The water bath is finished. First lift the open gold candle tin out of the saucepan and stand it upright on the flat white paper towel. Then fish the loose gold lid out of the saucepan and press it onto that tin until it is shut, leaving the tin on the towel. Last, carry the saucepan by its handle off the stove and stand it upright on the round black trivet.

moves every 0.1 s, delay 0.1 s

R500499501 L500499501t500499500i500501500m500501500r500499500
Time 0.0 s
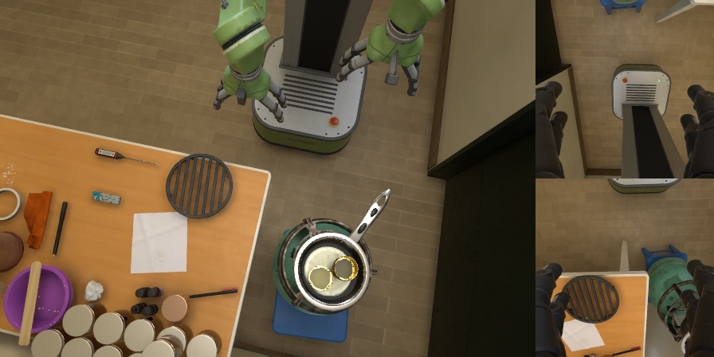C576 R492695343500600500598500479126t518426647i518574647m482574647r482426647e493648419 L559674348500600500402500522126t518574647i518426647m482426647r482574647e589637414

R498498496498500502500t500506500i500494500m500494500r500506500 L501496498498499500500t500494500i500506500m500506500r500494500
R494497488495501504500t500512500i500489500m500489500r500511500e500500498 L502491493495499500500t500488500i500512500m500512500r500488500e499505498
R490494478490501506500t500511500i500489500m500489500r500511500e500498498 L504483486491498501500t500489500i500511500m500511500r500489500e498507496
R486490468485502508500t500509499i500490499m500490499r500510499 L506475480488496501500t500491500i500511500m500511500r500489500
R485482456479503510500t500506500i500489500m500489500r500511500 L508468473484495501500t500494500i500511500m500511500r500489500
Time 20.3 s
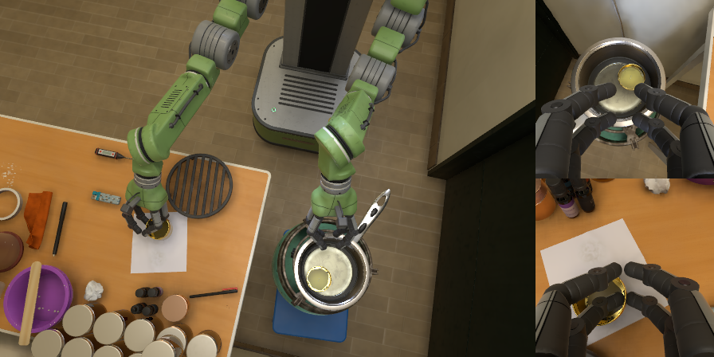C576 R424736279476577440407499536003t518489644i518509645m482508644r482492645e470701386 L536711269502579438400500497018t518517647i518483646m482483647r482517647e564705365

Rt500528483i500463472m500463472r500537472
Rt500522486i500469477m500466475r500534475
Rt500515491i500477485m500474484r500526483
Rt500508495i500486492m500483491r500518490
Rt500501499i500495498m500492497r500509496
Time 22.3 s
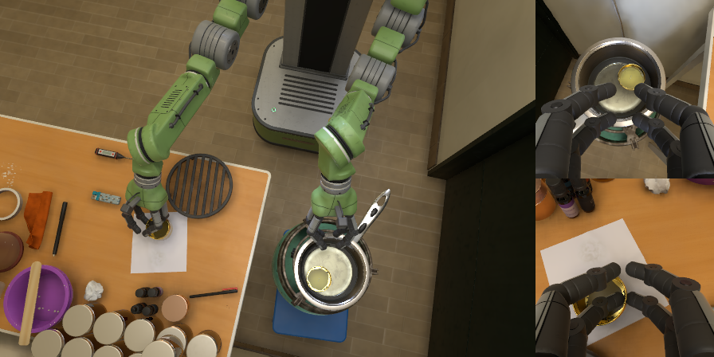C576 R424736279476577440407499536002t518490643i518508645m482507644r482493644e470701386 L536711269502579438400500497018t518517647i518483646m482483647r482517647e564705365

Rt500522486i500469477m500466475r500534474
Rt500515491i500477485m500474483r500526483
Rt500508495i500485492m500483490r500517490
Rt500501499i500495498m500492496r500508496
Rt500498500i500500501m500497498r500503498 L501500500
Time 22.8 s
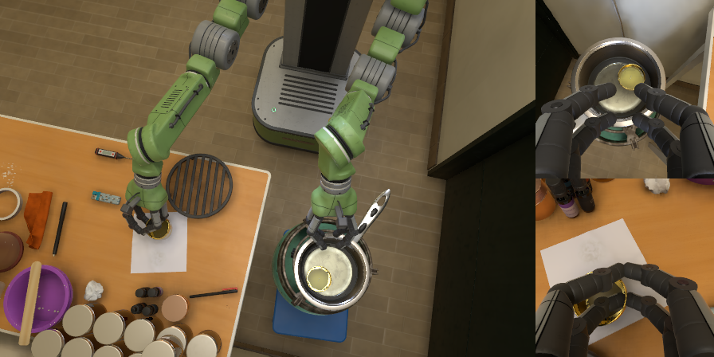C576 R424736279476577440407499536000t518494642i518504643m482506643r482494643e470701386 L536711269502579438400500497018t518517647i518483646m482483647r482517647e564705365

Rt500495501i500505502m500501500r500499500 L502503494
Rt500490502i500512503m500508502r500492502 L504508486
Rt500488503i500515503m500513503r500487503 L506514477
Rt500492503 L508519469
Ri500505501m500506501r500494501 L509522464
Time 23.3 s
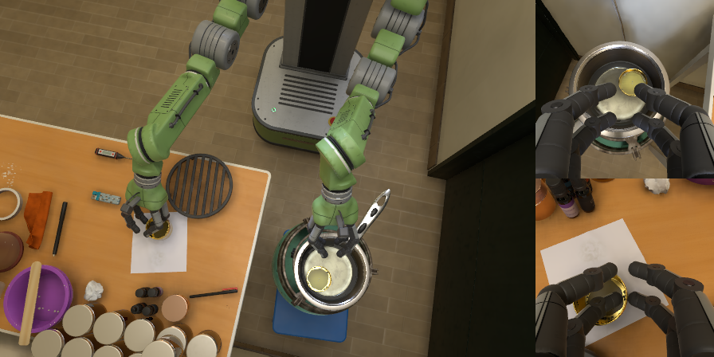C576 R424736279476577440407499536015t518483644i518515646m482513645r482487645e470701386 L537715263502579438400501497018t518517647i518483646m482483647r482517647e564705362

R501497501t500501500i500501500r500499500 L509524464
R501491501t500502500i500499500m500499500r500501500 L508524470499501501500
R501484502t500502500i500498500 L506525478
R503477506m500498500r500502500 L504526486499501500500
R505474511t500501500e501500503 L502527493e501503498
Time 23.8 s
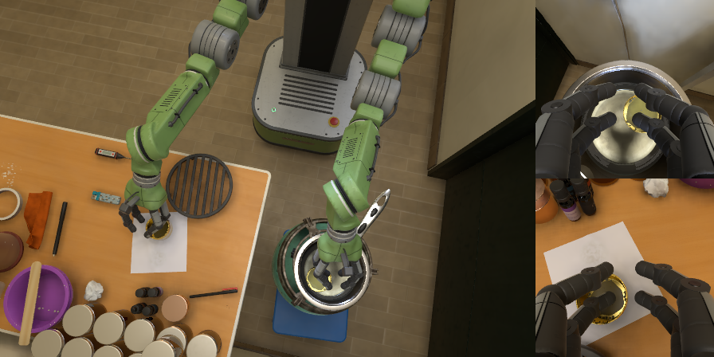C576 R424733279476577440407499536021t518482646i518519647m482518646r482482647e470700386 L541728246502579439400500497018t518517647i518483646m482483647r482517647e566703353

R507475519i500499500 L501524497
R508478523t500501500i500499500 L501521499
R508483521 L501516500
R506489515t500501501i500499500m500499501r500501500 L501511500
R503495508i500499500 L501506501
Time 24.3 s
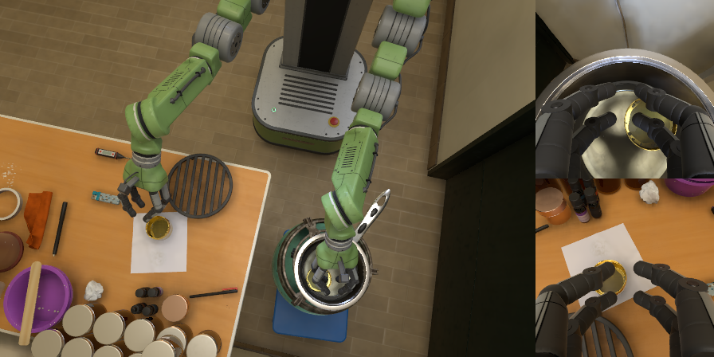C576 R427721288476576440407499536018t518483646i518517647m482517646r482483646e473700392 L541740244502579438400500498018t518517647i518483646m482483647r482517647e567706353

Rt500501500m500499500
hold
Lt500496500i500502500m500503500r500497500
Lt500494500i500505500m500505500r500495500
Lt500494500m500505500r500495500
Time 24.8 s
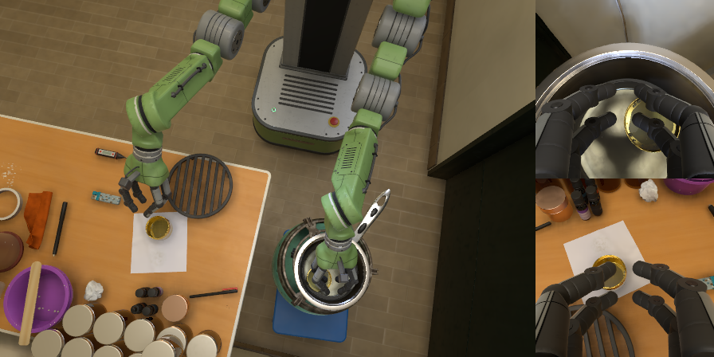C576 R428720290476577440407499536016t518484646i518516647m482516646r482484646e473700393 L541741244502579438400500498017t518516647i518483646m482484647r482516647e567707354

Lt500494500i500505500m500505500r500495500
Lt500494500i500505500m500505500r500495500
Lt500494500i500505500m500506500r500494500
Lt500494500i500505500m500506500r500494500
Lt500494500i500505500m500506500r500494500
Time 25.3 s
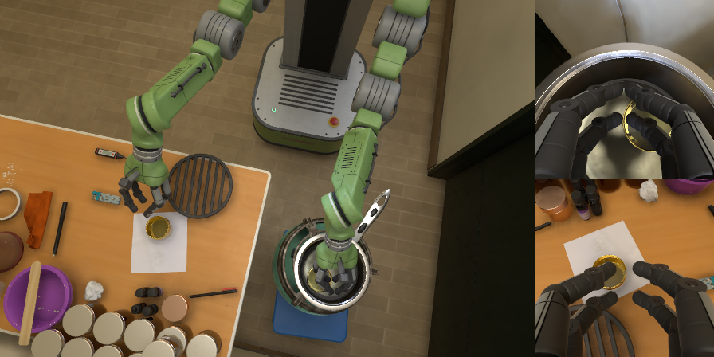C576 R428720290476577440407499536016t518484646i518516647m482516646r482484646e473700393 L541741244502579438400500498000t518506647i518491647m482491647r482509647e567707354

Lt500495499i500506499m500501499r500499499
Li500507499
Li500508499
Lt500495498i500506498m500504499r500495499
Lt500486493i500518490m500517492r500483492
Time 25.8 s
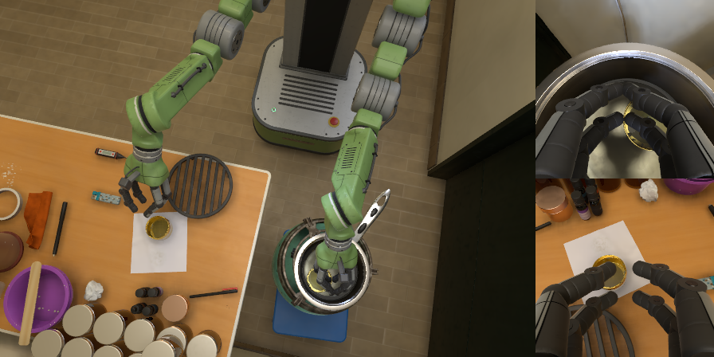C576 R428720290476577440407499536016t518484646i518516647m482516646r482484646e473700393 L541741244502579438400500498000t518504648i518492649m482492647r482508647e567707354

Lt500476485i500532478m500531481r500469481
Lt500466476i500544465m500543467r500458467
Lt500466475i500545463m500543465r500457465
Lt500467476i500545464
Lm500542466r500457466
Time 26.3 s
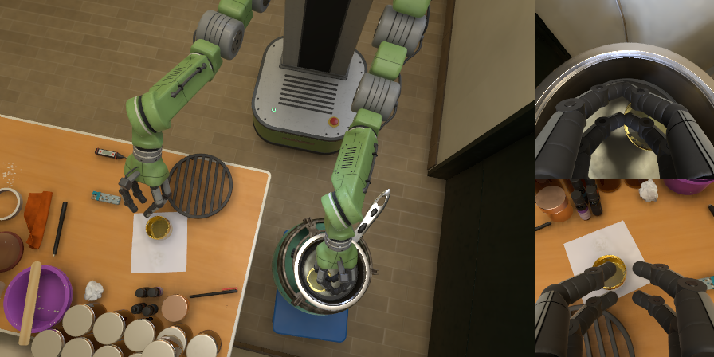C576 R428720290476577440407499536016t518484646i518516647m482516646r482484646e473700393 L541741244502579438400500498000t518502647i518493647m482495646r482506646e567707354

hold
hold
hold
hold
hold
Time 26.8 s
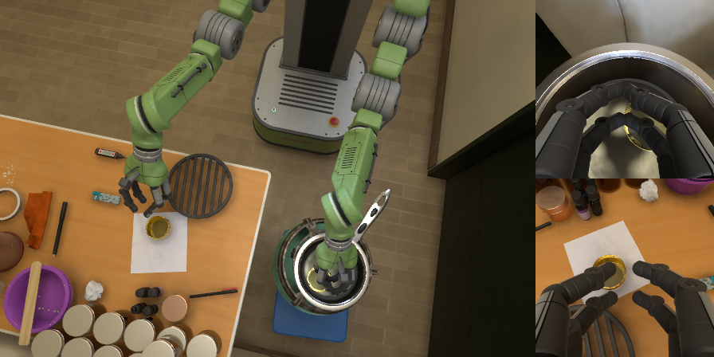C576 R428720290476577440407499536016t518484646i518516647m482516646r482484646e473700393 L541741244502579438400500498000t518502647i518493647m482495646r482505646e567707354

hold
hold
hold
hold
hold
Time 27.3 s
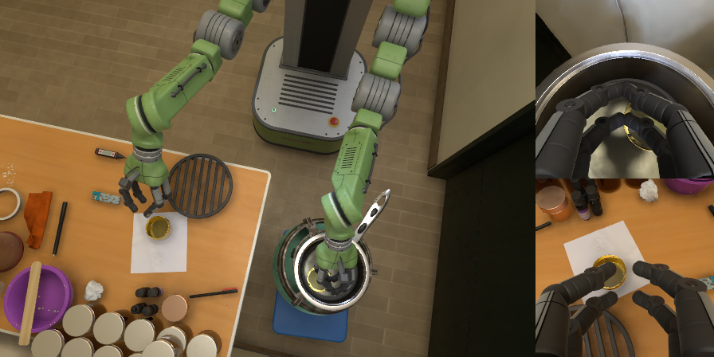C576 R428720290476577440407499536016t518484646i518516647m482516646r482484646e473700393 L541741244502579438400500498000t518502647i518493647m482495646r482505646e567707354

hold
hold
hold
hold
hold
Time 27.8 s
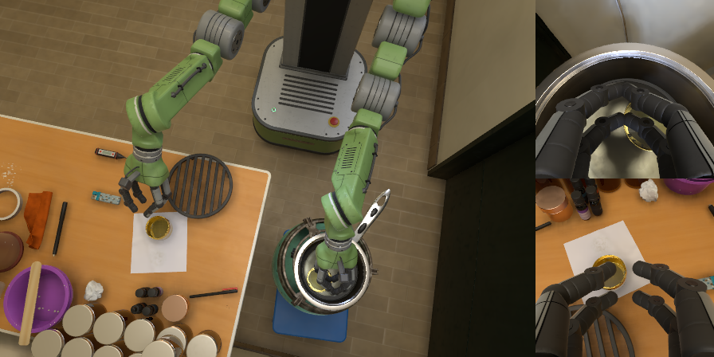C576 R428720290476577440407499536016t518484646i518516647m482516646r482484646e473700393 L541741244502579438400500498000t518502647i518493647m482495646r482505646e567707354

hold
hold
hold
R508495502496498494500t500496500i500504500m500504500r500496500 L501491501
R516491504493497488500t500491500i500509500m500509500r500491500 L502482502
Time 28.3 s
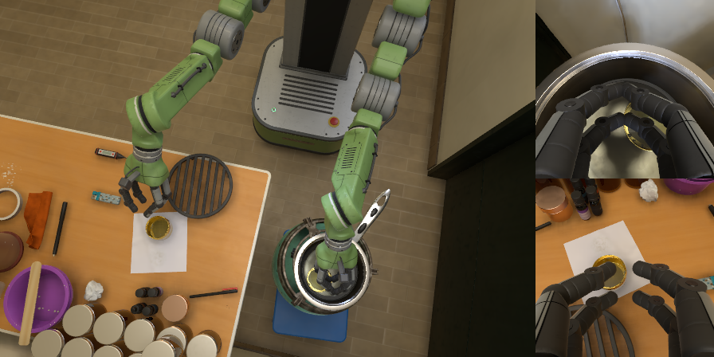C576 R428720290476577440407499536016t518484646i518516647m482516646r482484646e473700393 L541741244502579438400500498000t518502647i518493647m482495646r482505646e567707354

R522487506490496483500t500486500i500514500m500514500r500486500 L504470504
R527485507488494480500t500484500i500517500m500517500r500483500 L504463506501499501500
R529484508487494478500t500483500i500518500m500518500r500482500 L499459510505498504500
R529484508486494477500t500487500i500513500m500514500r500486500e499502509 L492460515510496507500t500468476i500544464r500458466e495473487
R529485507486493477500t500493500i500508500r500492500e500509516 L485464521516494510500t500473481i500538472m500536474r500464474
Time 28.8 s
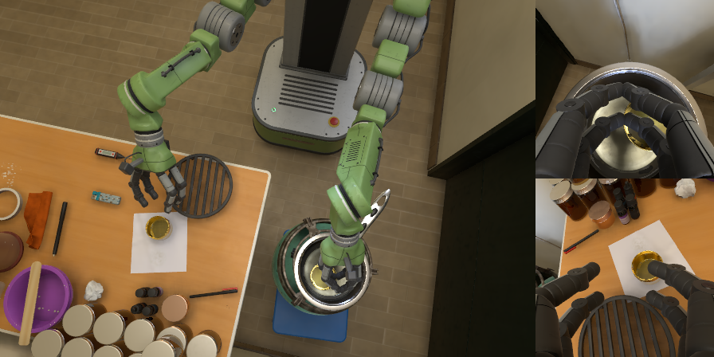C576 R440714292503567426409533526055t518464647i518535647m482535647r482465647e473702400 L542726246500580440400498496000t518502647i518493647m482495646r482505646e567701352

R529485507486493477500e501512514 L480469525519493513500t500480486i500530480m500528482r500472482
R530485507487493477500 L478471527521492514500t500487491i500521488m500519489r500481489
R530486507487493477500 L478473527521492514500t500494496i500511494m500510495r500490495
R530486506486494477500 L477473527521492514500t500498498i500504498m500503498r500496498
R530486506486494477500 L478474528522492514500t500498498i500503498r500496498
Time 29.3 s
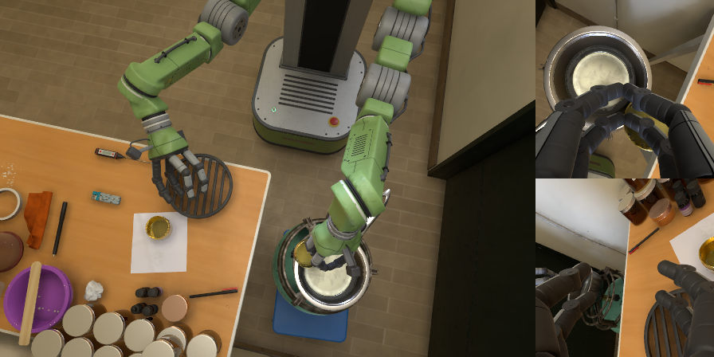C576 R456706294535540415429570504069t518457647i518543647m482543647r482458647e475707409 L531711259488594468404481481000t518503646i518493647m482494646r482506646e564682346

R531485507486493477500 L478473528522492515500
R531485507486493477500 L478473527521492515500m500505498
R531487506486493477500 L478474528521492514500r500495498
R531486506486494477500 L478474528521492514500m500506498
R531487506486494478500 L480476527520493514500
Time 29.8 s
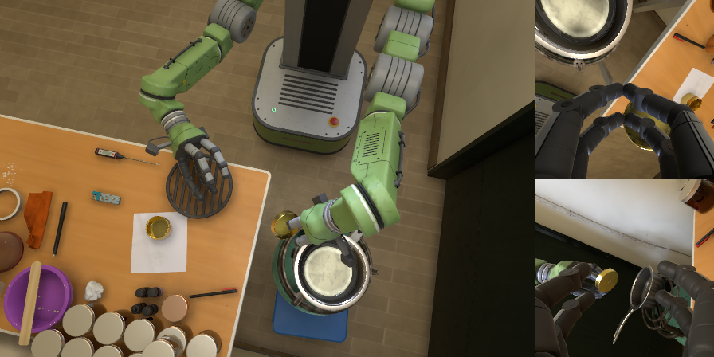C576 R472697297552500415463590477069t518457647i518543647m482543647r482457647e480714415 L519697274466594501415470457000t518504646i518492646m482493646r482507646e564667342

R530487506487494479500 L482478524519494513500r500494498
R525490504489495482500 L486483519515495510500
R518492503492496486500 L490488514510496507500t500498499m500506498
R510495502495497492500 L495494508505498504500i500503499
R504498502 Lm500507498
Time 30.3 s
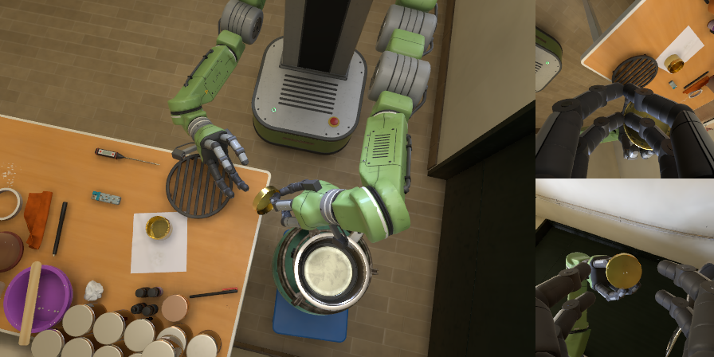C576 R486690299553465423497590457069t518457647i518543647m482543647r482457647e485721418 L510687286448582522426470440000t518504646i518492646m482493647r482507647e565663340

Lr500493498
hold
hold
Lm500507497r500493497
R502498499t500501500m500499500r500501500
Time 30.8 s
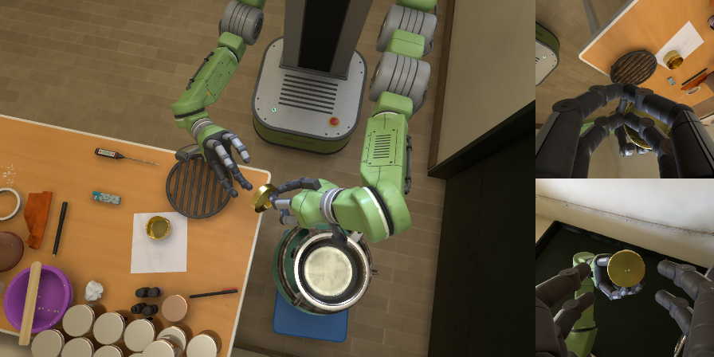C576 R487690300553462425500589455069t518457647i518543647m482543647r482457647e485721417 L509686286447581523427469439000t518505646i518492646m482493647r482507647e565663340

R508496494t500508499i500490499m500489499r500511499
R514493488t500502500i500498500m500498500r500502500 Lr500493497
R520491482r500499500
R522490479
R519491482500501500500
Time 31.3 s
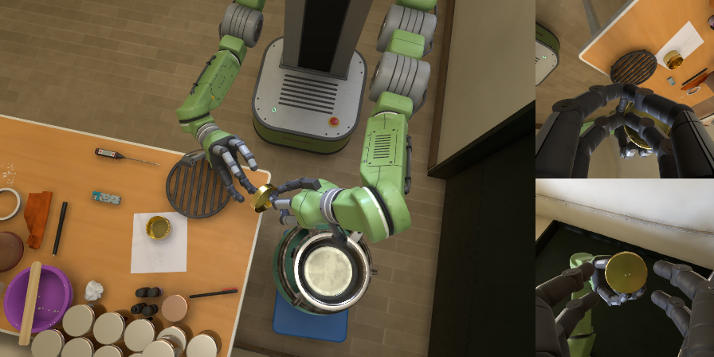C576 R492687294554462425500589455063t518461646i518539647m482539646r482461646e485720414 L509686286447581523427469439000t518505646i518492646m482493647r482507647e565663340

R514493487t500499500
R511494491
R509495494
R505497497
hold
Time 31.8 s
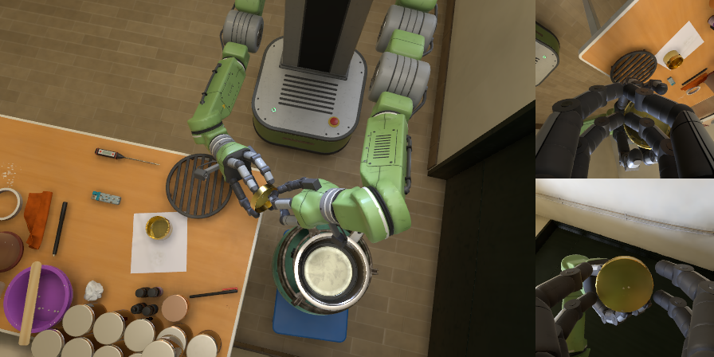C576 R499684287553462424500589455065t518459646i518540647m482540647r482459646e486719409 L509686286447581523427469439000t518505646i518492646m482493647r482507647e565663340

hold
Rt500503500i500497500m500497500r500503500
Rt500505500i500495500m500495500r500505500
Rt500505500m500495500r500505500
Rt500505500i500495500m500495500r500505500
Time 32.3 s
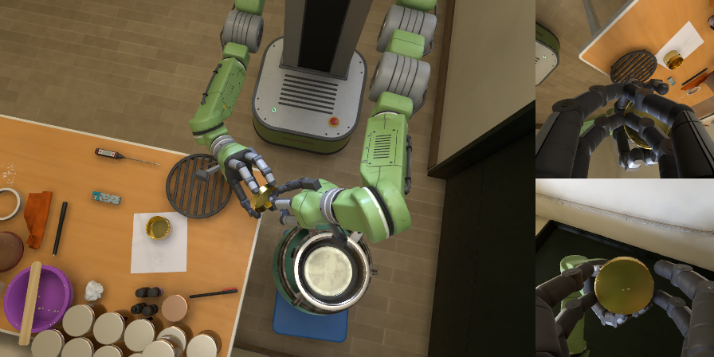C576 R499684287553462424500589455060t518462646i518538647m482538647r482462646e486719408 L509686286447581523427469439000t518505646i518492646m482493647r482507647e565663340

Rt500505500i500495500m500495500r500505500
Rt500505500i500495500m500495500r500505500
Rt500505500i500494500m500501500r500499500
Rt500507499i500489498m500489498r500510498
Rt500520494i500471490m500470491r500530491
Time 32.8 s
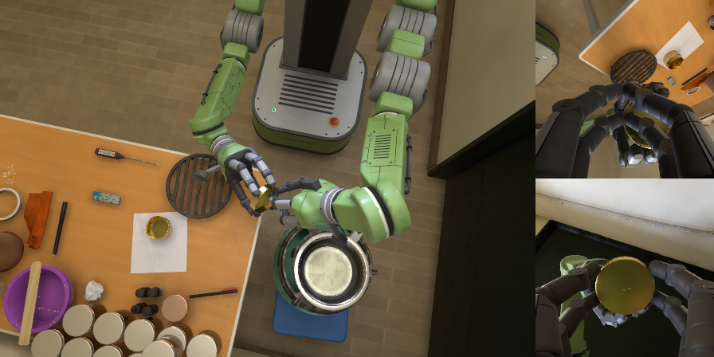C576 R499684287553462424500589455049t518468647i518533647m482535647r482465647e486719408 L509686286447581523427469439000t518505646i518492646m482493647r482507647e565663340

Rt500531488i500456480m500454481r500545481
Rt500533486i500454477m500452477r500548477
hold
Ri500456478r500547478
Rt497529488m500453477
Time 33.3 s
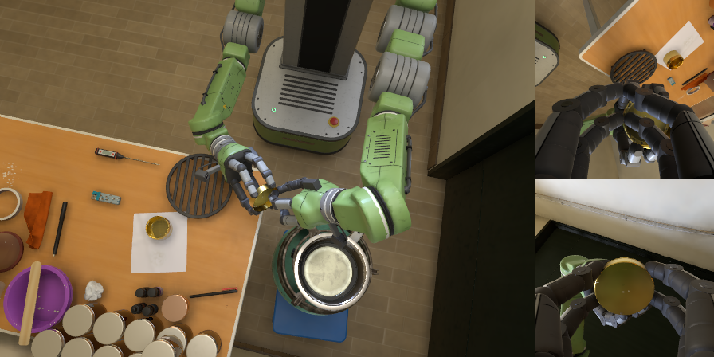C576 R499684287553462424500589455040t521473645i518528646m482532646r482467646e486719408 L509686286447581523427469439000t518505646i518492646m482493647r482507647e565663340

hold
hold
Lt500502499i500499499m500503498r500497498
Lt500510500i500492500m500496499r500504499
Lt500514500i500489501m500493499r500508499
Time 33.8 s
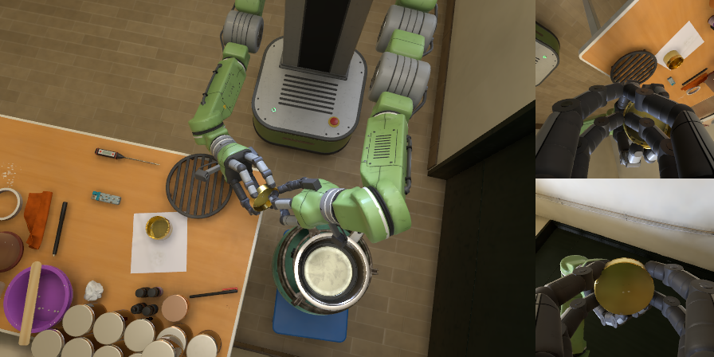C576 R499684287553462424500589455039t520473645i518528645m482532646r482467646e486719408 L509686286447581523427469439000t518505646i518491646m482493647r482507647e565663340

Lt500511501i500491501m500493500r500508500
Lt500505500i500496500
Lt500500501i500499500r500502500
Li500501500
Lt500498500i500502500
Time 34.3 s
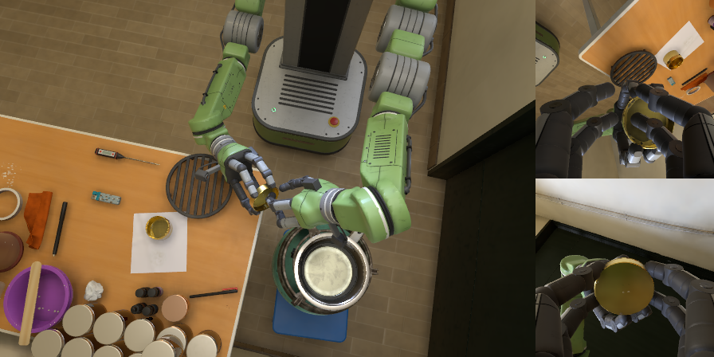C576 R499684287553462424500589455039t520474645i518528645m482532646r482467646e486719408 L509686286447581523427469439021t518518646i518482647m482485647r482515647e565663340

Rt498528488i501457479m501453477r501547478
R499500502 L502499500
R493503507501500501500 L508497496499501500500t500499500i500501500
R486506510503500503500i501457479m501453477r501547478 L515496491496503499500
R478510510507500509500i501457479m501453477r501547478 L521500487490508498500i500501500
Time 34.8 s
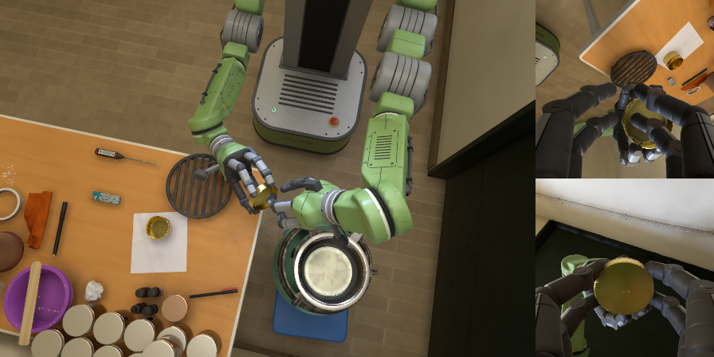C576 R498685288553462424500590455039t520474645i518528645m482532646r482467646e486719409 L511686285447581523426469440017t518516646i518484647m482485647r482515646e566662340

R472513508512500516500i502457479m501453477r502547478 L524506486484512496500t500504500i500497500m500495500r500505500
R470514505516500520500i502457479m502453477r502547478 L525510487480515495500t500509500i500491500m500490500r500510500
R470514502517501521500i502457479m502453477r502547478 L524511489479516495500t500511500i500488500m500488500r500512500
R471514501517501521500i502457479m502453477r502547478 L524512490479516495500i500491500
R472514501518501521500i502457479m502453477r502547478 L524513491479516494500
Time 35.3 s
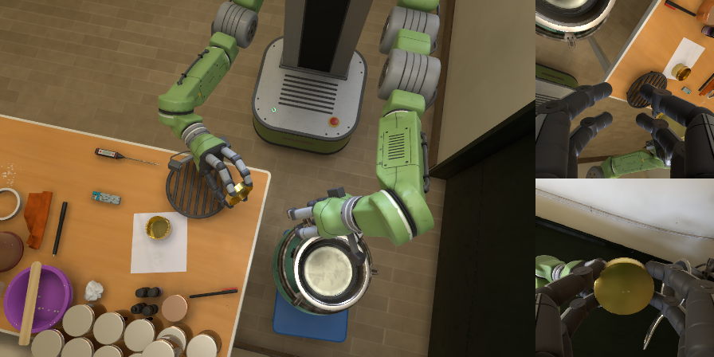C576 R484693291558495419474594476039t520474645i518528645m482532646r482467646e480713410 L522690277456589510414461467031t518524646i518477647m482477647r482523646e569662341

R472514501518501521500i502457479m502453477r502547478 L525515493479516494500
R472514501518501521500i502457479m502453477r502547478e486482481 L525517496479516495500e505514507
R472514501518500521500i502457480m502453477r502547478 L526520499480516495500
R472514501517501522500i502457480m502453477r502547478 L528522501479516495500
R473514501517501522500i502457480m502453477r502547478 L530525505479516495500
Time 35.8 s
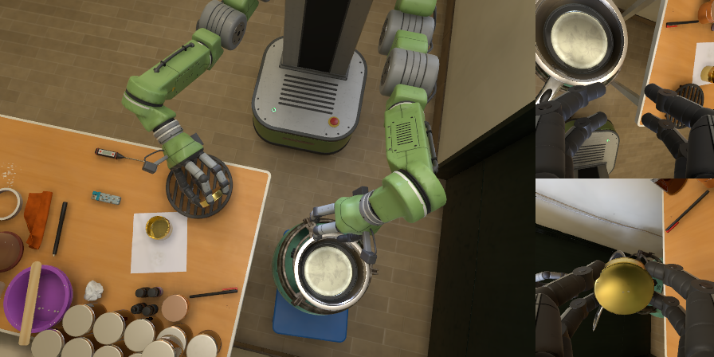C576 R469702291551541425441581505039t520474645i518528645m482532646r482467646e473703402 L535698273463592487407464509040t518528646i518472647m482472647r482528646e574673349

R473514500517501521500i502457480m502453477r502547478 L531528508480516495500
R473514500518501521500i503457480m502453477r502547478 L531530509480516495500
R474515500518501522500i503457480m503453477r503547478 L531531510480516494500
R474515500517501522500i503457480m503453477r503547478 L531530510481516494500
R474515500517501521500i503457480m503453477r503547478 L528528510482515495500
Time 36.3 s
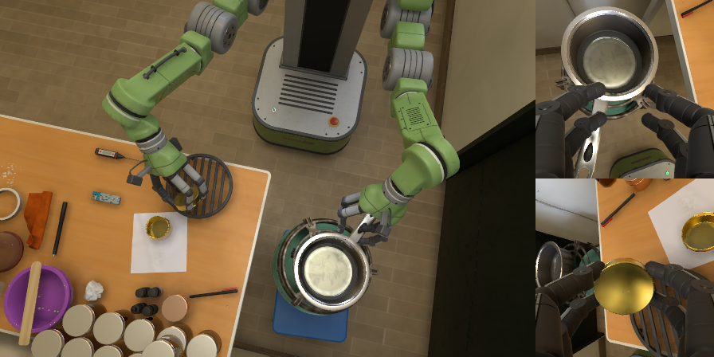C576 R453711292527578444417548527039t520474645i518528645m482532646r482467646e469691391 L551712275464585462413483546040t518528646i518472647m482472647r482528646e583696366

R474515499517500521500t497528489i503457480m503453477r503547478 L522522508486511497500
R475515499516500520500i503457480m503453477r503547478 L515515505491507498500
R480513499513500517500i503457479m503453476r503547477 L507508502496504499500
R486510499510501513500i503457479m503453476r503547477
R494505500i503457479m503453476r503547477
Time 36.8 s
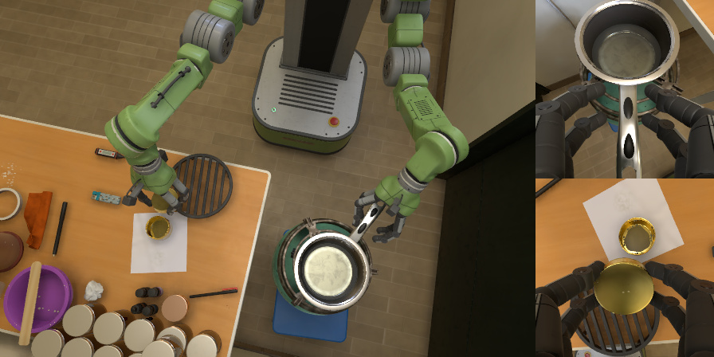C576 R439719292496595470407508536039t520473645i518528645m482532646r482467646e469684379 L561722277460577451423500563040t518528646i518472647m482472647r482528646e588711376

R499501501501500503500i503457480m503453477r503547478 Le499508495
Ri503457480m503453477r503547478e501501499 Le500507495
Rt497528488i503457479m503453476r503547477
Ri504457479m503453476r503547477
Ri504457480m503453477r504547478 L500498501
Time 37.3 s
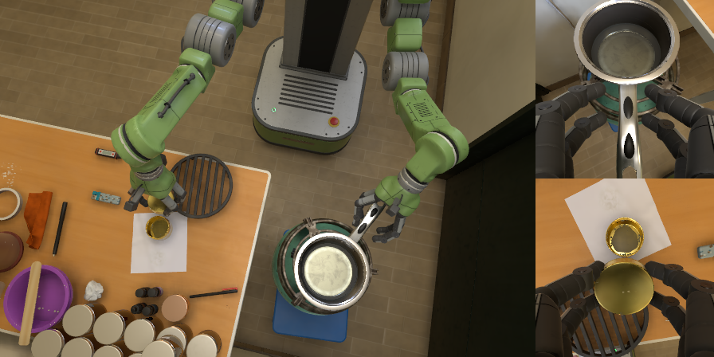C576 R437721292490596474407500536039t520473645i518528645m482532646r482467646e470683377 L561722278460578451423500563040t518528646i518472647m482472647r482528646e588713374

Ri504457480m504453477r504547478
R500500501i504457480m504453477r504547478
Ri504457480m504453477r504547478
R500500501i504457480m504453477r504547478
Ri504457480m504453477r504547478
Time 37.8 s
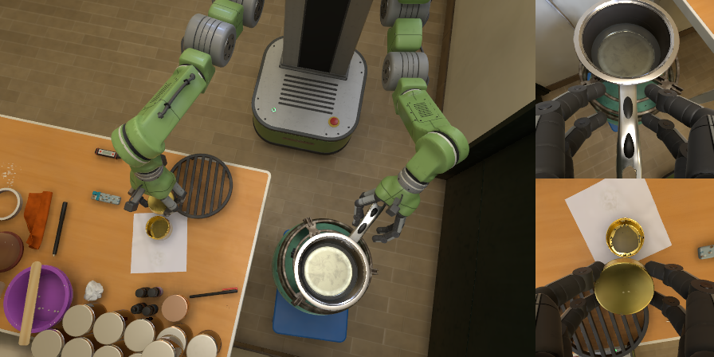C576 R437721292490596474407500536039t519473645i518528645m482532646r482467646e470683377 L561722278460578451423500563040t518528646i518472647m482472647r482528646e588713374

Ri504457480m504453477r504547478
Ri504457480m504453477r504547478
Ri504457480m504453476r504547477 Lt500503501i500497501m500497501r500503501
Ri504457480m504453477r504547478 Lt500515504i500485503m500485503r500515504
Ri504457480m504453477r504547478 Lt500528504i500469503m500469503r500531503
